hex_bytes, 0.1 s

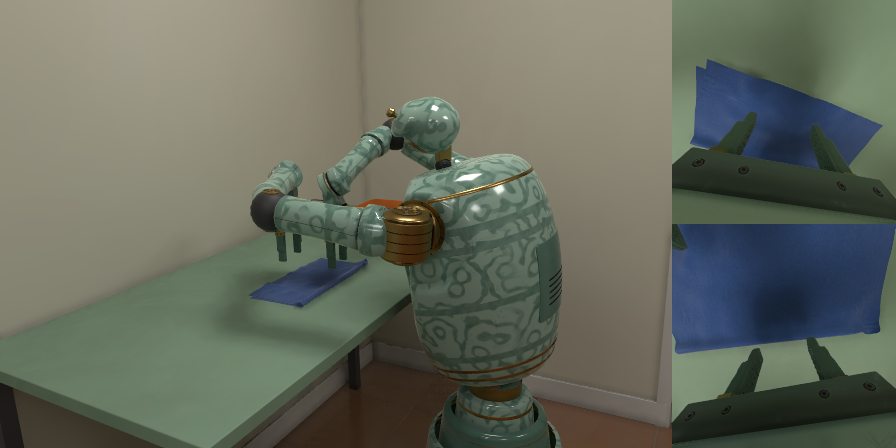R -19 482 1538, 0 100 3, 41 -2 91, 62. L -149 468 1576, 0 100 0, 41 0 91, 74. Base. Camera 548, -1 24 97, 100 5 0

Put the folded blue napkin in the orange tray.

8077C58108047EE85D6F680484C8068007FD863530800800800
